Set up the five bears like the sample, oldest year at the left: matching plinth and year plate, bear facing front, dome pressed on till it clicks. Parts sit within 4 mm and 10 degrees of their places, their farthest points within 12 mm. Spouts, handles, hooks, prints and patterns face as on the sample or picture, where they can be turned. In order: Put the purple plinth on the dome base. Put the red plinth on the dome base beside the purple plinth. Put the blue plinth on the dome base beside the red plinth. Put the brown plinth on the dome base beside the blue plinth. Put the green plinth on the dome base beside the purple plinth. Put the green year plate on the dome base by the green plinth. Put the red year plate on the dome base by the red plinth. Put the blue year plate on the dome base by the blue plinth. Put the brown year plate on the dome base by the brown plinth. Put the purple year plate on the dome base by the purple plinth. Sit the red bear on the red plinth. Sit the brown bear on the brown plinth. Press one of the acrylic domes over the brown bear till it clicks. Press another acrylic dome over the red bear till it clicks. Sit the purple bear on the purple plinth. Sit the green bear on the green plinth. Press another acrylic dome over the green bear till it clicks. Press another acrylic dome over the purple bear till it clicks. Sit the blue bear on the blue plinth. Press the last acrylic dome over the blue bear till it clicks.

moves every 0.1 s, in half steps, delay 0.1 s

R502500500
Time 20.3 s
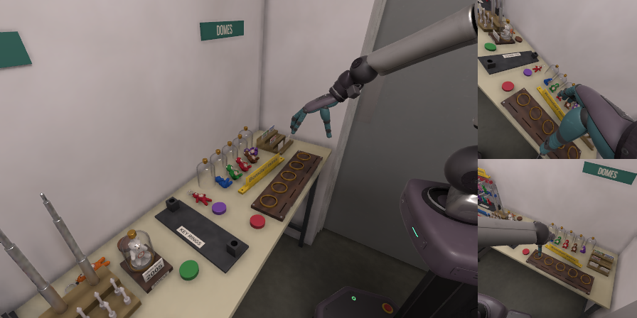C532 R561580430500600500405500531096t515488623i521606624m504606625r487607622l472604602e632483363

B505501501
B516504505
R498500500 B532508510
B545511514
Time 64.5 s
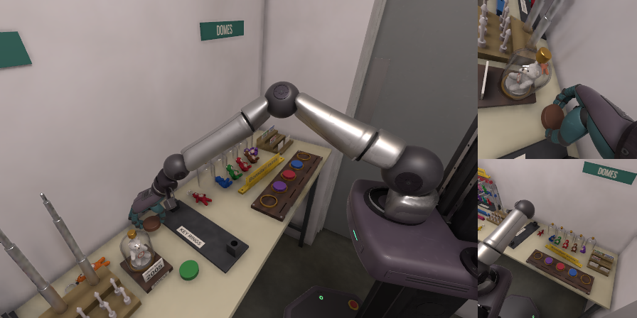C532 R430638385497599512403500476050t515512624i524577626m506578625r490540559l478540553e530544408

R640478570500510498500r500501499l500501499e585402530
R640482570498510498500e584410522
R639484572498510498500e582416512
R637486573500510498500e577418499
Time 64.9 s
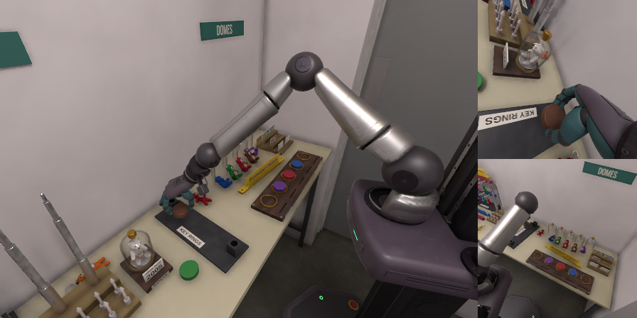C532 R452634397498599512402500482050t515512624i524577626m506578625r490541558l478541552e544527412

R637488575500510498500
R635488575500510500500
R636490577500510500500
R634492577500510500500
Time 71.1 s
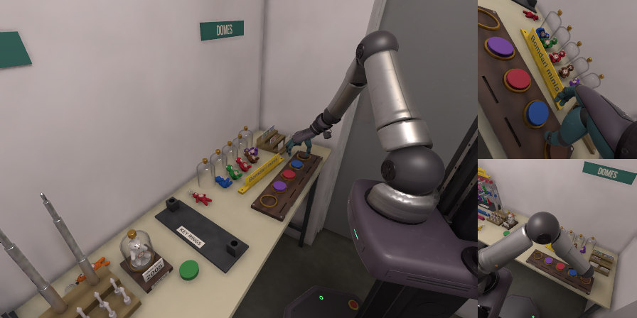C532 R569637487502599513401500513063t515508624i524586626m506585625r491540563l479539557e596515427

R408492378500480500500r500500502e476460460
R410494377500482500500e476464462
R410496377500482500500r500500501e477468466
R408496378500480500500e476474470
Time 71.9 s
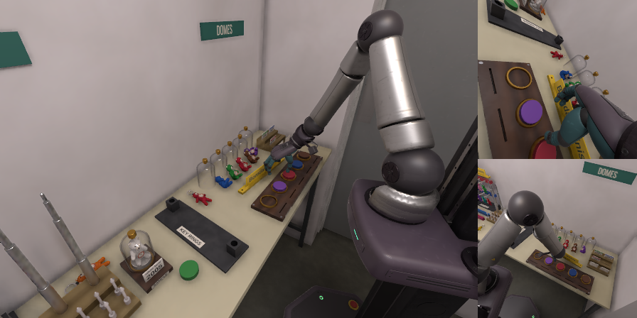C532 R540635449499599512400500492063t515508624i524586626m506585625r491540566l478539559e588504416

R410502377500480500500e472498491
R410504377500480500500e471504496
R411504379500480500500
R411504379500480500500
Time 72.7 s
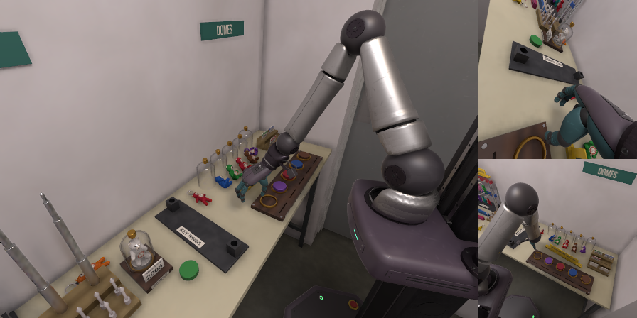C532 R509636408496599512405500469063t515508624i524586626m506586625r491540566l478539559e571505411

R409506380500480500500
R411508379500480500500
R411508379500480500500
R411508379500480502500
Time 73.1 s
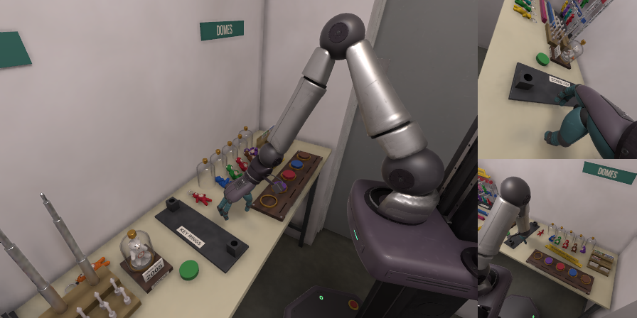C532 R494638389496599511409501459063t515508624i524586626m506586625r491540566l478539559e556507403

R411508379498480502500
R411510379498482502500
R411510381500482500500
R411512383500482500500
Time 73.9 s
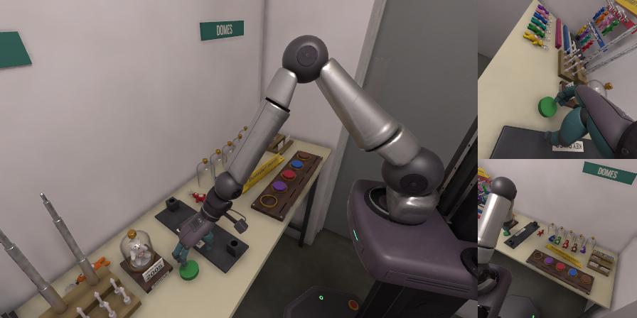C532 R467642354494599510418500442063t515508624i524586626m506586625r491540566l478539559e536517389

hold
R497500495
hold
hold
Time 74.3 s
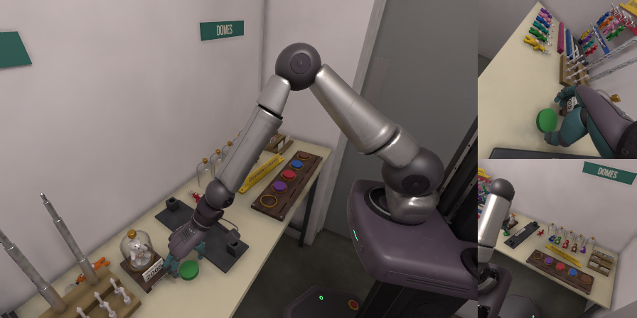C532 R463643349493599510420500440063t515508624i524586626m506586625r491540566l478539559e533519387

hold
hold
R503498504
R505498503
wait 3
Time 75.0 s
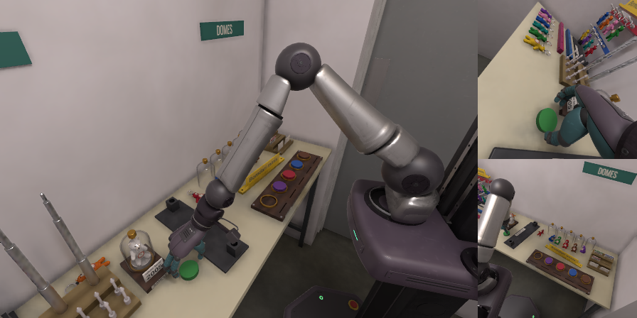C532 R463643349493599510420500440063t515508624i524586626m506586625r491540566l478539559e533519387

R501510504
R500520508
R500530508
R500532508
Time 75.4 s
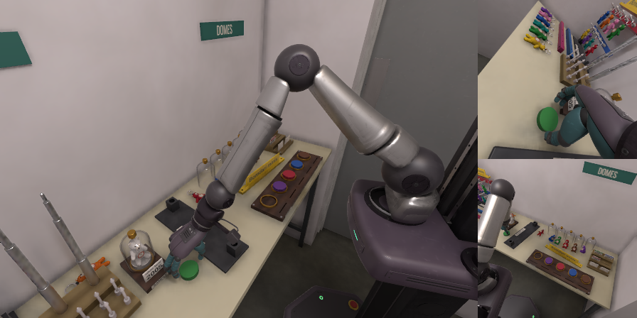C532 R463645350493599510420500440063t515508624i524586626m506586625r491540566l478539559e532520387

R501530506
R501526506
R500518502498500500500
hold
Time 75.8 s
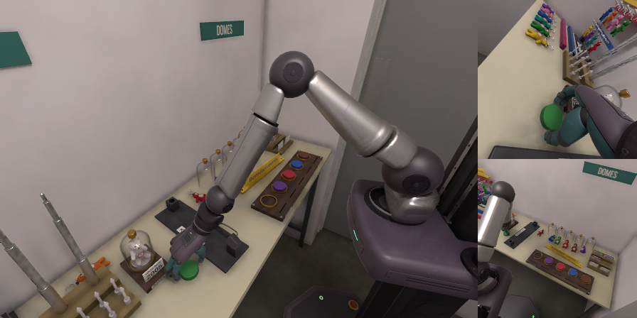C532 R463650351493599510420500440063t515508624i524586626m506586625r491540566l478539559e529524386

hold
hold
hold
Rt500505500i500496500m500495500
hold
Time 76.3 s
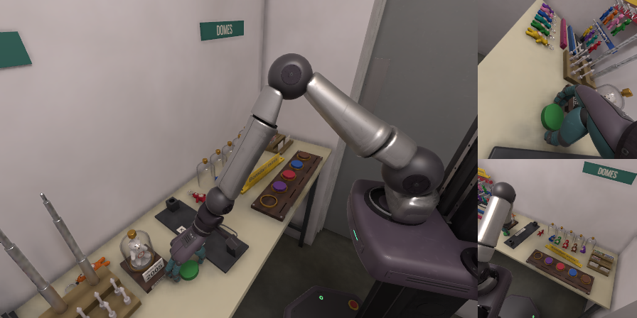C532 R463650351493599509420500440063t515508624i524586626m506585625r491540566l478539559e529524387

Rt500505500i500495500m500495500
Rt500504500i500495500m500496500
Rt500501500i500499500m500499500
Rt501505500i500499500m500498500r499500499
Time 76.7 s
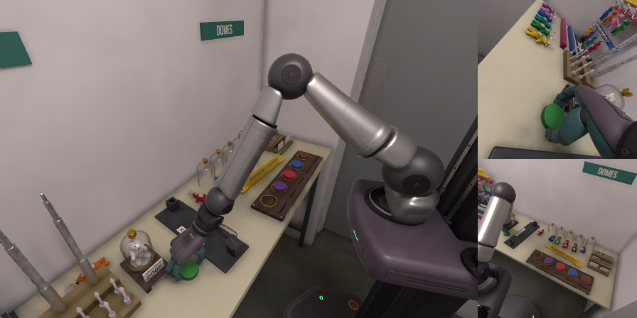C532 R463650351493599509420500440052t515513624i524580626m506580625r491540566l478539559e529524387

Rt501507499i499498499m500497499r500500497l501501497
Rt501508499i499497499m500496499
R504490501t500507499i500496499m500495499r500500497
R505474503i500496500r500500497l500500498
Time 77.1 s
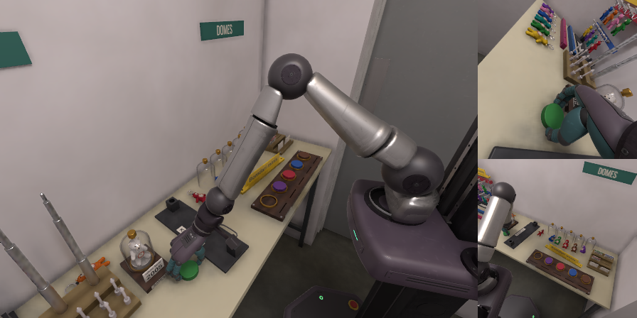C532 R463650351493599509420500440051t515514624i523580625m506580625r490540563l479540556e529524387

R513448512500504500500l500500498
R524422526500510500500r500500497l500500498
R544412544500518500500
R564418567500528500500r500501498l500501498
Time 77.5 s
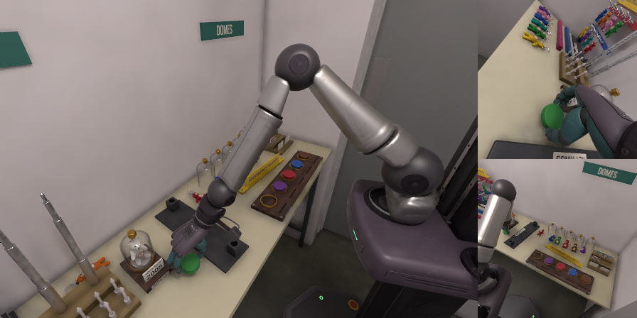C532 R465642353493599509418500442050t515514624i524580625m506579625r490540560l479540554e533520388

R582436584500536500500
R591456596500542500500
R596472601500544500500t499507500i500497500r499501499l500501499
R598484603500544498500
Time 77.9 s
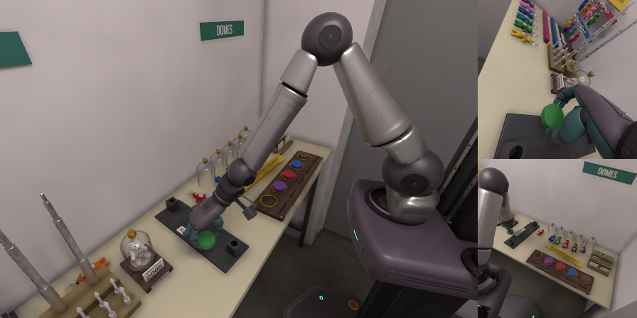C532 R477632366495599510409499459050t515514624i524579625m506579625r490541558l478541553e545506385

R598494605500544498500
R600502604502544498500
R600508604502544500500
R600512604502544500500
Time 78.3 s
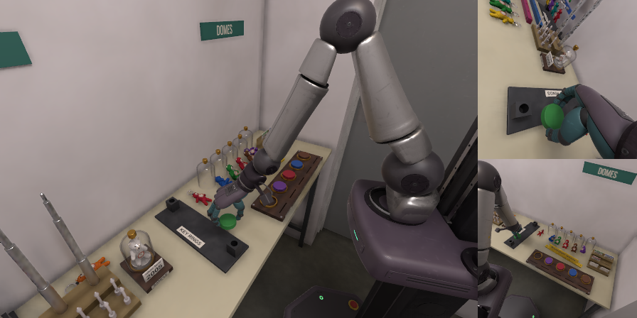C532 R492632383498599511402500482051t514514625i524579625m506579625r490541558l478541552e553499381

R598516605500546500500e507498505
R598520605500546500500e501504516
R598524603500544500500
R598528603502544500500
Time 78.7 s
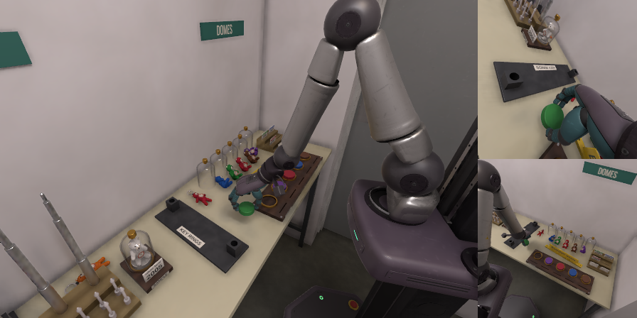C532 R510635401501599511401500510051t514514625i524579625m506579625r490541558l478541552e554498383

R596530601502542498500
R593532596502540498500
R579532580500534500500
R561528561500526500500
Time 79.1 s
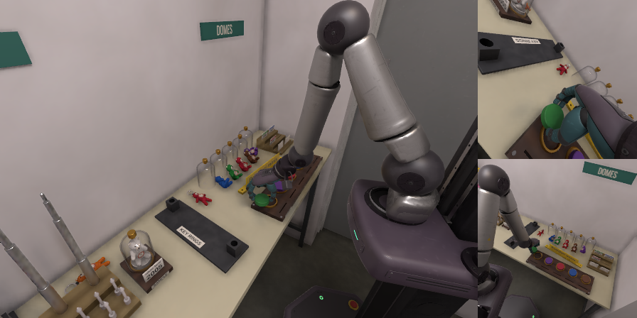C532 R523639415504599511404500530051t514514625i524579625m506579625r490541558l478541552e554501388

R540520539500518500500t501508499r500501500
R522512520
hold
hold
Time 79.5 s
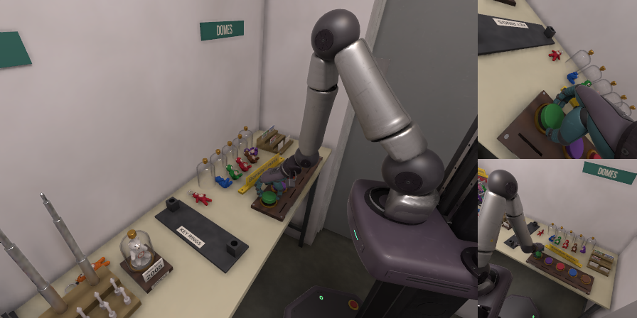C532 R529643421505599510408500539050t515514624i524579625m506579625r490542558l478541552e553504394

R502498500502500500500
hold
hold
hold
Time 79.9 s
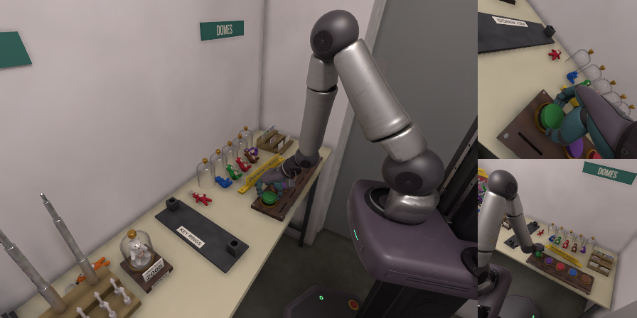C532 R529643421505599511408500539050t515514624i524579625m506579625r490542558l478541552e552505394

R500506498
R500516498
R500522498
R502522498
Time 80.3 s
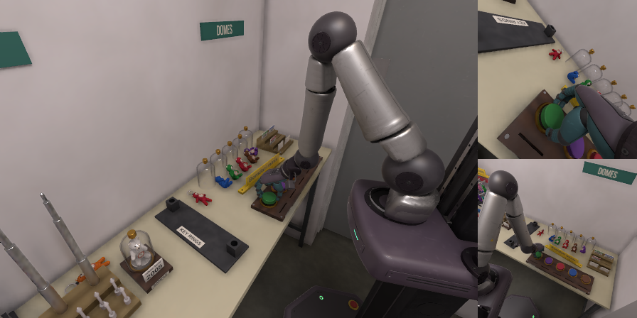C532 R529644421505599511408500539050t515514624i524579625m506579625r490542558l478541552e551505394

R502516500
R502508500
hold
hold
Rt500504500i500499500m500498500
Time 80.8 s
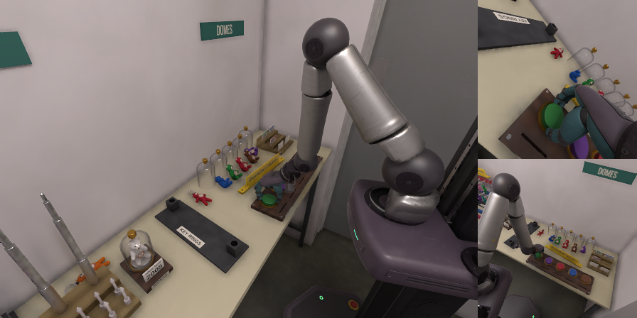C532 R529647421505599511408500539052t515513624i524580625m506580625r490542558l478541552e549508396

R502500500t500501500i500501500m500499500
R502498500t500498500i500502500m500502500
R502494500t500496500i500505500m500504500
R502480500t500494500i500506500m500506500r500500502l500500502
R502462500t500496500r500500503l501498503
R502448500i500502500r500500504l500499503
R502444500r500501503l501498503
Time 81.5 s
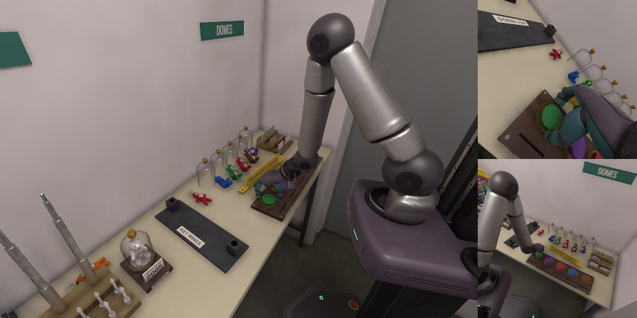C532 R529643421505599511408500539063t514508624i524586625m506585625r490542560l478540554e551506395

R502458500r500498504l501498503
Rr500498504l501499503
R502490500
hold
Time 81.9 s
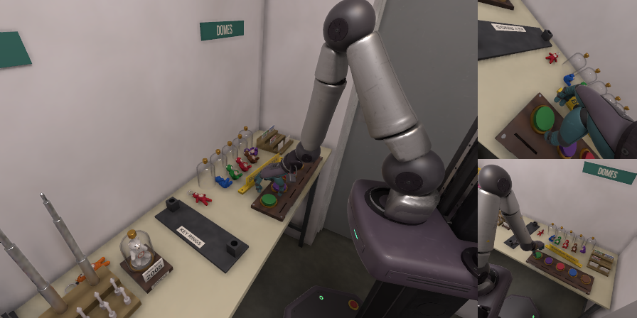C532 R529637421505599511408500539063t515508624i524586625m506586625r490540565l479539558e557500391

Rr500500501l500500501
Rl500500501
B500498497
B499493488
B498485474
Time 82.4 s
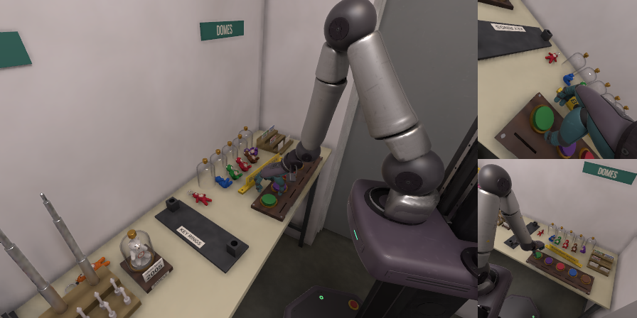C532 R529637422505599511408500540063t515508624i524586625m506586625r490540566l479539559e558499391

B498477459
B497471447
B496465437
B495461430
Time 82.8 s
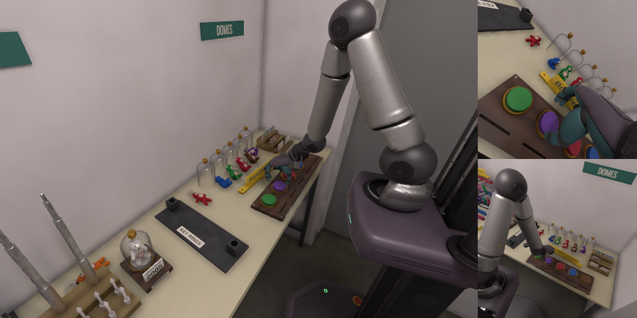C532 R542637442507599510414500551063t515508624i524586625m506586625r490540566l479539559e565499405

B495459425
B495458423
B495458423
B495460427
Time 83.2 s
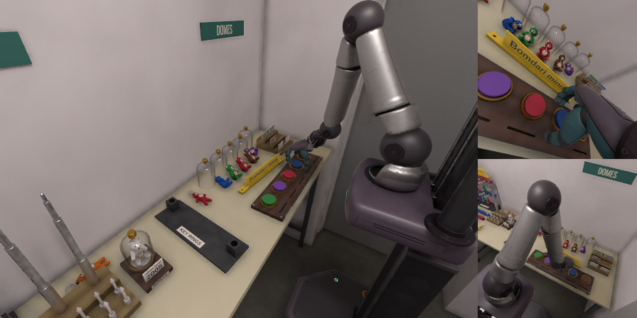C532 R573637475509599508429500570063t515508624i524586625m506586625r490540566l479539559e588499435

B495464433
B496468442
B497474452
B498481465
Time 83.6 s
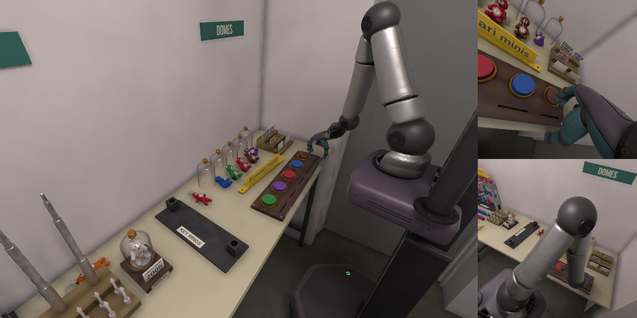C532 R598637491510599507441500581063t515508624i524586625m506586625r490540566l479539559e604499449

B499489479
hold
hold
hold
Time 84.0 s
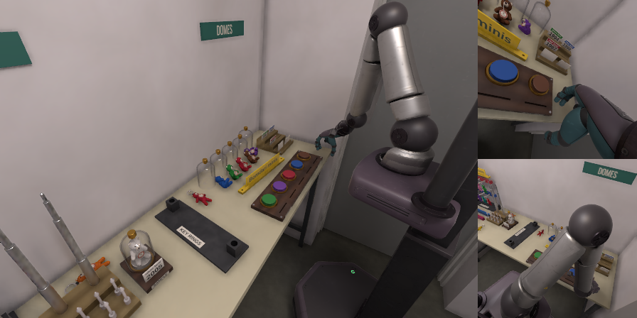C532 R606637496510599506446500584063t515508624i524586625m506586625r490540566l479539559e613499454

hold
hold
hold
hold
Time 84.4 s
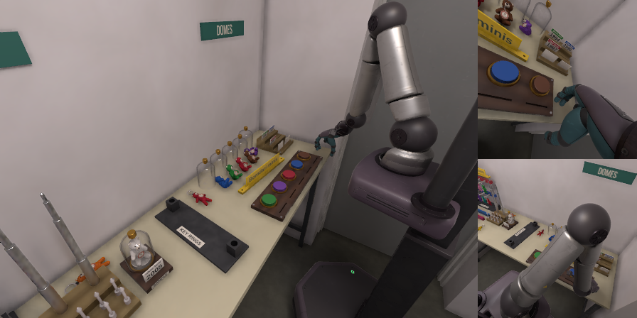C532 R605637496510599506446500584063t515508624i524586625m506586625r490540566l479539559e612499454

R489490506500498500500t500503500i500497500m500498500
R473482518500496502500t500512500i500488500m500488500
R446474535498490502500i500488500
R420472551497486505500t500511500i500488500m500488500
R403472564497482505500t500510500i499488500m500488500
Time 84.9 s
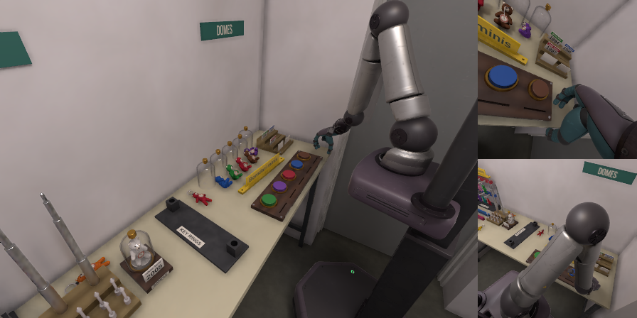C532 R602635498510599506444500583045t515516624i524576625m506577625r490540566l479539559e613498453

R392474573497482505500t500509500i500488500m500488500
R389476575497480505500t500510500i500495500m500495500
R387478576497480505500t500504500i500496500m500496500
R387480576497480505500t500504500m500498500
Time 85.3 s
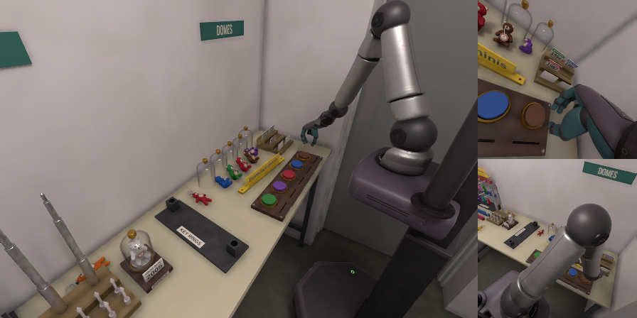C532 R585631509507600505436501577021t515527625i524564625m506564625r490540566l479539559e614499454

R387480576497480505500t500502499
R387480576497480505500t501508498i499495499m500495499r500500498l500501499
R385480576497480507500t500501500i500499500m500499500r500499500l500500501
R385482578497482507500i500501500r500500501l500500501
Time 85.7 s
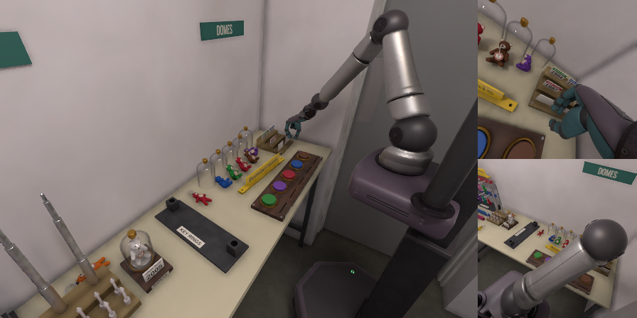C532 R567629521505600503427501569014t515532624i524561625m506561625r490540566l479539559e622505464

R385484578497482507500r500500501
R389486575497482505500i500501500m500501500
R396490570497482505500
R413494556497484505500
